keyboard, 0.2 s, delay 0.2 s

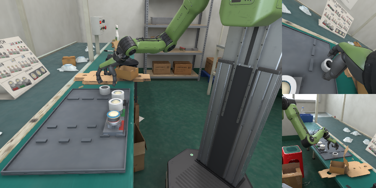R -171 307 791, -6 100 3, -93 -7 36, 65, tips 15 7 124, 24 87 125, 6 86 125, -10 40 66. Base. Camera 1150, 1 43 90, 100 -1 0

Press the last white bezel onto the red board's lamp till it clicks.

> a3 f4 w6 e1 x1
